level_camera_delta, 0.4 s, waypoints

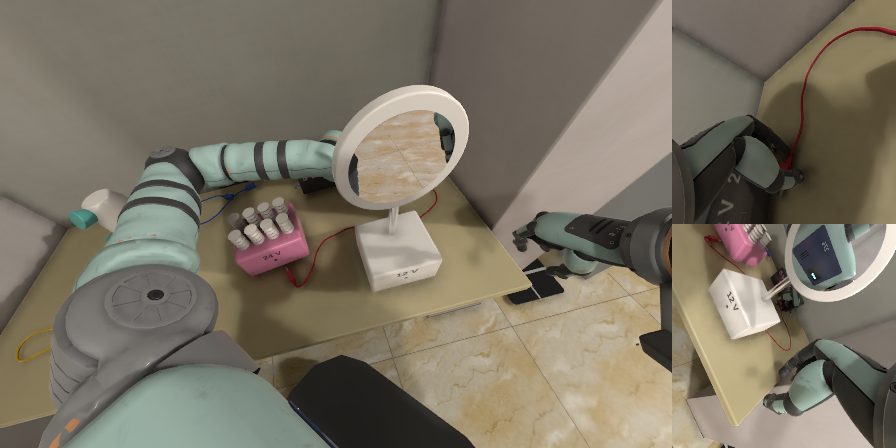R 232 313 141, 18 98 9, -46 0 89, 18, tips 12 18 105, 13 60 105, 5 37 63. L 0 433 425, -14 98 10, -58 -1 -81, 16, tips 12 -19 104, 13 -59 105, 6 -36 62. Base. Head 35 42. Camera 1246, -12 80 58, 99 15 0

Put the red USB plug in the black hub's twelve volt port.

R500500500t500500500i500500500m500500500 L478504504500471500501t500500501i500499500m500500500 B500500500 E500500
